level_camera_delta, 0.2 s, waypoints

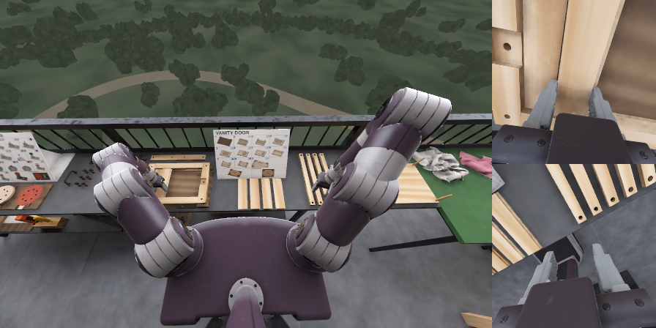R 350 713 301, 0 100 1, 95 0 -31, 53. L -486 868 377, -3 100 0, 100 3 2, 47. Base. Camera 908, 0 85 53, 100 0 0

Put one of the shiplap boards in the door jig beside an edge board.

R501500500500499500500 L501503500500500505490 B500499500
